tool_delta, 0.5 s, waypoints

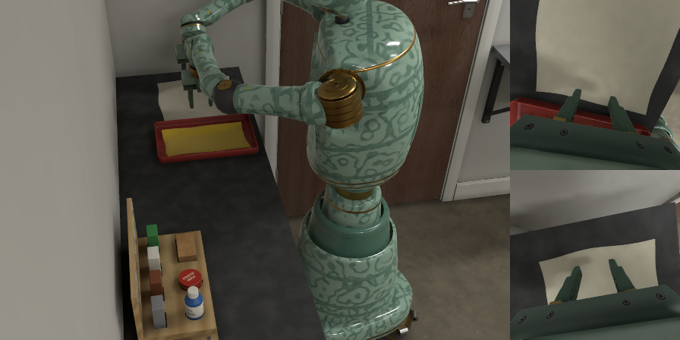R -208 1161 1978, -6 97 25, 97 0 22, 50. L -170 1160 1791, -3 99 11, 98 1 22, 50. Base. Camera 2047, 0 63 78, 100 0 0

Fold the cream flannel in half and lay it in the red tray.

R492501535500500498500 L498505536500500499500 B500500500
